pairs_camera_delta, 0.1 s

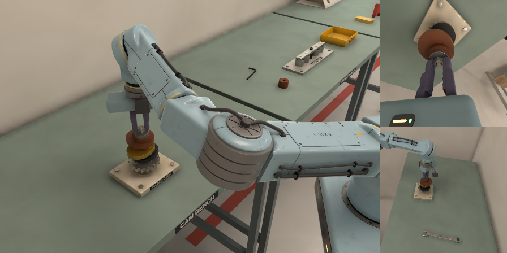R -110 -4 852, 1 82 58, 99 -10 13, 16. Camera 639, 0 -82 -58

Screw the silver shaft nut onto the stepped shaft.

position x=+0 y=+3 z=-3 rotation rx=+0.0 ry=+14.3 rz=+10.1 grip=+10
